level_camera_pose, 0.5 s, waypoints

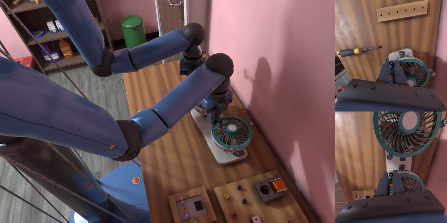R 107 626 485, 0 100 0, 89 0 46, 14. L 49 626 651, 0 100 0, 99 0 -11, 14. Base. Camera 768, -6 76 64, 100 8 0
R527656371500600500589500546014 L512656413500600500599500489014 B500500500

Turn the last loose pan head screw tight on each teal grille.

R527656371500600500491500600014 L512656413500600500548500588014
